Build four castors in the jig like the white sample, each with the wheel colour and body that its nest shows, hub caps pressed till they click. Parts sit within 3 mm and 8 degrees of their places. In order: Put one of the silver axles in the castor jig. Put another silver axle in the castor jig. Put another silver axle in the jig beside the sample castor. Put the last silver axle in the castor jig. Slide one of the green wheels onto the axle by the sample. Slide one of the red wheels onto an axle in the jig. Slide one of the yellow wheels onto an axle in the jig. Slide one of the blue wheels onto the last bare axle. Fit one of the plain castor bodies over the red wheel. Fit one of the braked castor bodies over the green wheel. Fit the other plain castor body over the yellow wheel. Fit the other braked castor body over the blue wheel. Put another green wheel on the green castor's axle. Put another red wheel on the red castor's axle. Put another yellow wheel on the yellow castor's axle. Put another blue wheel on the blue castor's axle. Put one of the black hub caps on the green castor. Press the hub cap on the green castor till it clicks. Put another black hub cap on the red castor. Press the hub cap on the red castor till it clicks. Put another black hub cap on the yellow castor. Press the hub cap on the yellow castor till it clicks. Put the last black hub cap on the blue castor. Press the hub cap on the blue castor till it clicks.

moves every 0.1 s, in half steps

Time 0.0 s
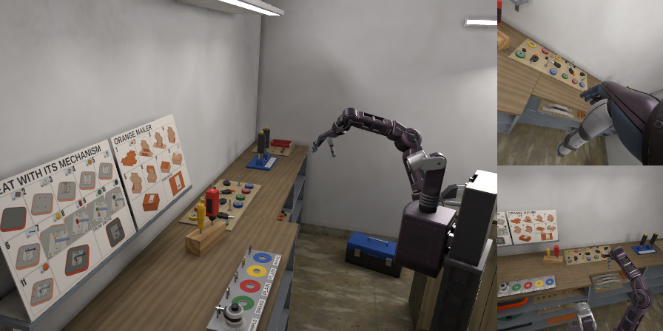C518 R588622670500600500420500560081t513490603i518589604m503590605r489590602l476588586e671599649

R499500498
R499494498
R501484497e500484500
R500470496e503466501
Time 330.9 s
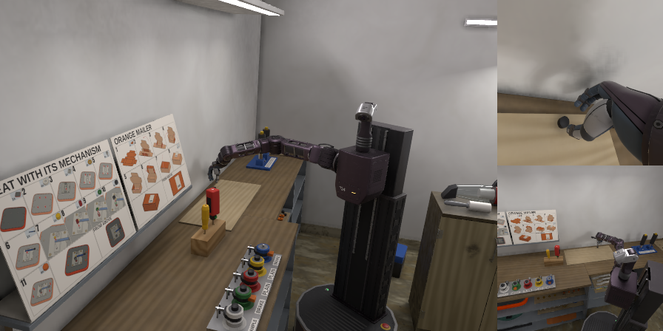C518 R459690747500600500435500576033t512516604i520562606m505562605r492534556l482532550e541635740

R502498499
R502502499
R503512496
R504524496
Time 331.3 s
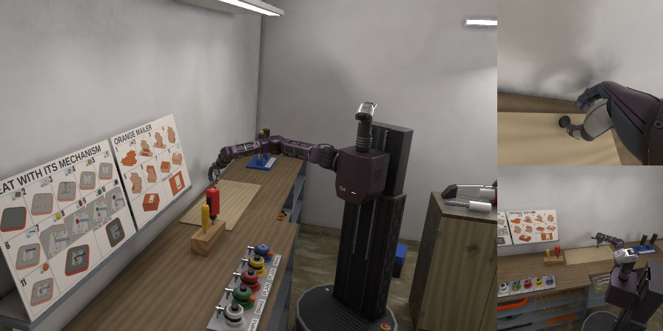C518 R459692747500600500435500576033t512516604i520562606m505562605r492534556l482532550e541635740

R503534496
R502536499t500505500i500493499m500496500
R502530499
R502520499t500505500m500496500
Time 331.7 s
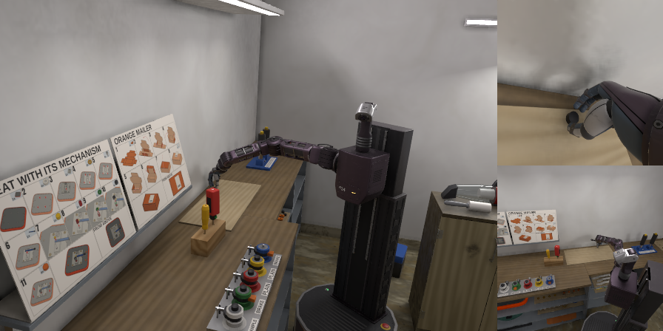C518 R459698747500600500435500576026t512519604i520557605m505560605r492534556l482532550e540636739

R504512498t500504500i499495500m500496500
Rt500503500m500496500
R502500499t500503500i500496500m500496500
Rt500499500i500501500m500496500
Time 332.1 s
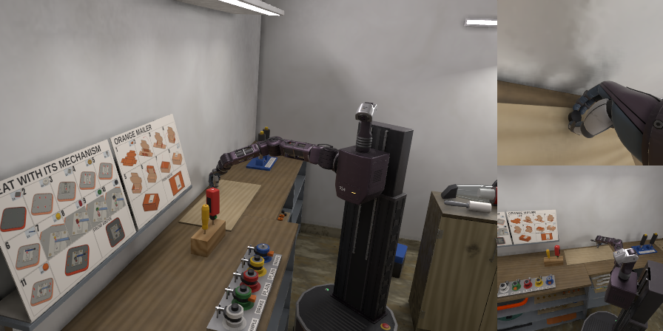C518 R459700747500600500435500576018t512523604i520553605m505555605r492534556l482532550e539636738

Ri500501500m500496500
Rm500496500
Rt501502500i500499500m501500500
Rt501508498i500496499m500499499r500500499l501500499
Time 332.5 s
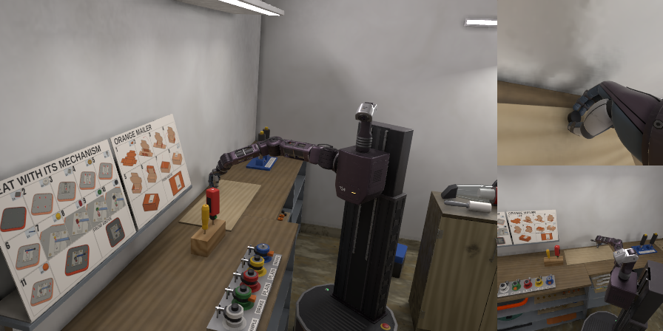C518 R459700747500600500435500576019t513521604i520553605m505553605r492534556l482532550e539636738

Rt501511498m500498499r500500497l501500498
Rt500507499
R503498496t500507499i499496499m500496499l501500498
Rt500508498m500495498r500500498l501500498
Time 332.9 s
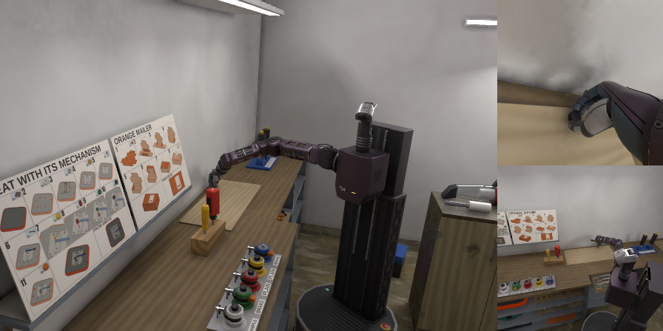C518 R459700747500600500435500576016t512524604i520553605m505553605r492533553l483533548e539636738

Rt501509498i499495499r500500498
Rt501511497i499494498m499494497r500500498l500500498
Rr500500498l500500498
Rr500500498
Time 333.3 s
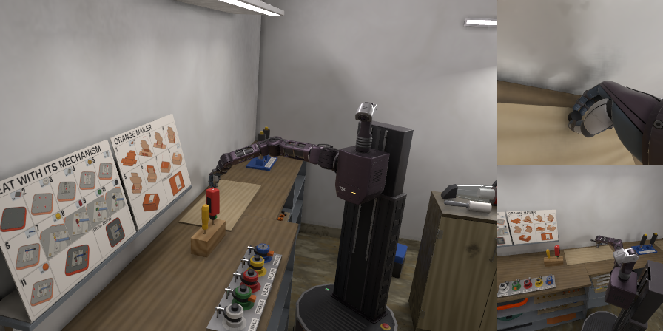C518 R459700747500600500435500576015t512524604i520552605m505552605r492533551l483533546e539636738

R501496497t501512497m500494498r500500498l500500498
R503476496498498501500r500501498l500501498
R505456487498494501500
R512448461500490500500
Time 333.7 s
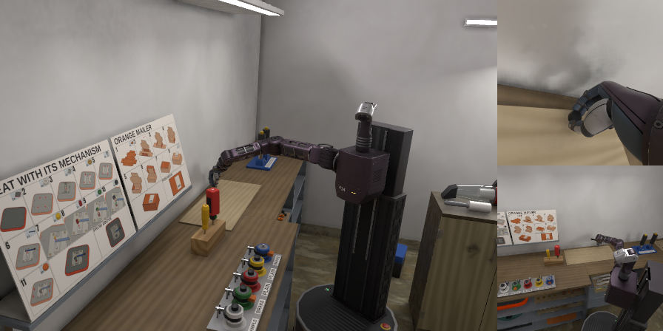C518 R459694745500600499433500574015t512524604i520552605m505552605r492534548l482533544e541636740

R516452429500484500500
R520464405500480500500r499501499l500501499
R523478393500476500500t501514496i499494499m500493498
R524488390500472500500t501515495i499493498m500493497
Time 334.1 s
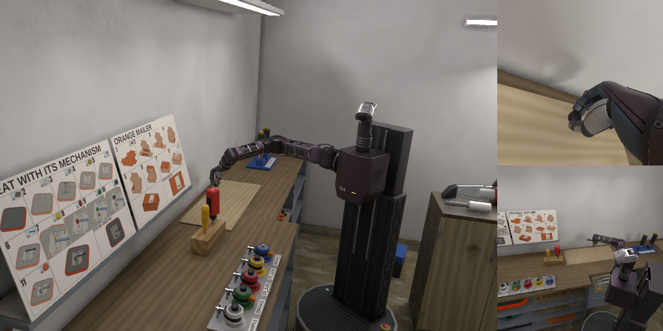C518 R463688725500600500422500563015t513524604i520552605m505552605r491535548l482534543e542635742

R524492395500470500500r500501499l500501500
R523492402500466500500
R524492404499464498500
R526492398499464498500e488490481
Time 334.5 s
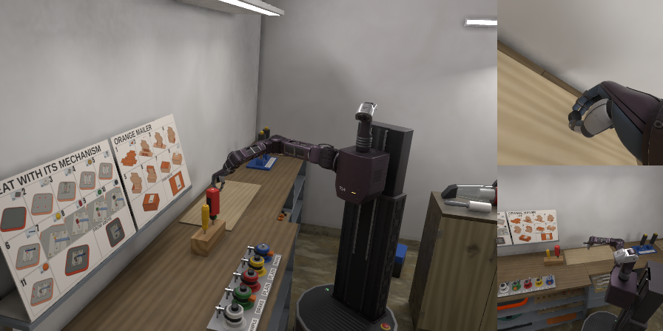C518 R468687705500600500410500543015t513524604i520552605m505552605r492536547l482535543e541634740

R526492391500464500500e481484476
R528490386498464501500e478484469
R532492388499466498500e475486463
R535490389499474498500e472486456
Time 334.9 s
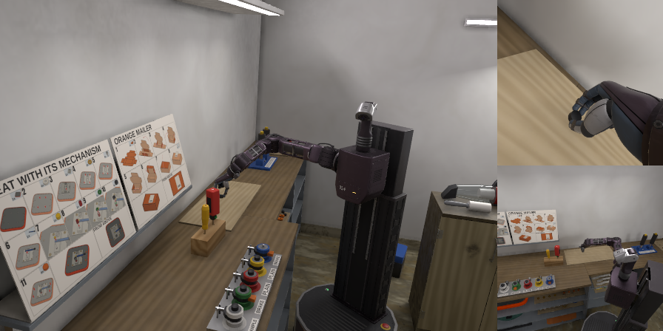C518 R473685685500600500402500522015t512524604i520552605m505552605r492536547l482535543e536631734

R535490387500484500500e469480446
R535490387498490501500
R537490390500492500500
R542490390499492498500e470472421
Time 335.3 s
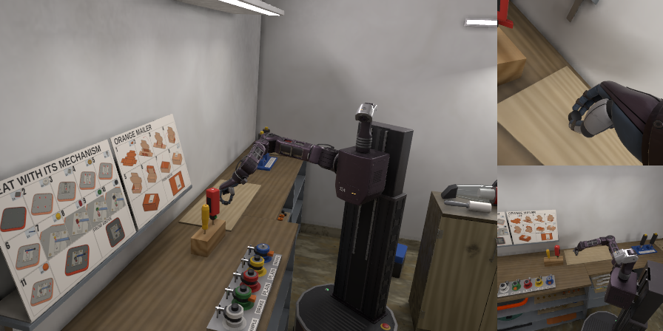C518 R481683659500600500401500512015t512524604i520552605m505552605r492536547l482535543e529627721

R542492390500492500500e474468415
R544490391498492501500e480464414
R543492394500490500500e486466409
R546490395500490500500e493462405
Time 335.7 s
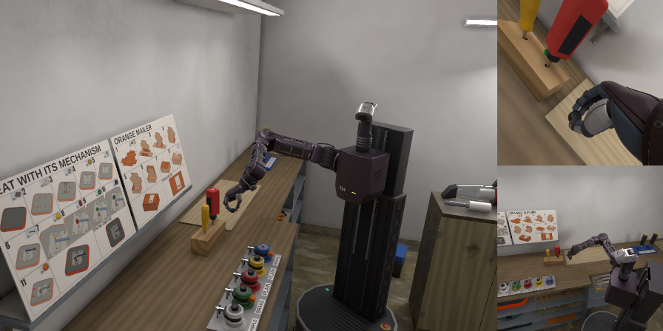C518 R490682636500600500400500505015t512524604i520552605m505552605r492536547l482535543e525620703

R546490395500488500500e500464406
R550488393498488501500e505472406
R551490395498486501500e510478408
R553490396499486498500e517476409
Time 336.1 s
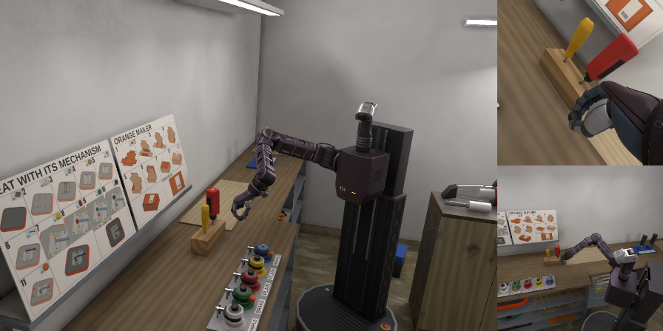C518 R500680615500600500400500496015t512524604i520552605m505552605r492536547l482535543e526614683

R553490396499484498500e522484409
R554490397500484500500e524494412
R555490399500484500500t500514496m500492497e526502418
R553490400498486501500e531506418
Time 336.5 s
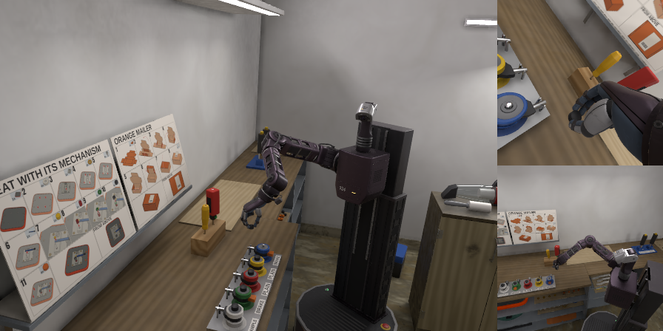C518 R511678593501600500401501485015t512524604i520552605m505552605r492536547l482535543e531612664

R552492407498490501500e540498418
R545492420e543492425
R539492434500496500500e539498438
R531494449
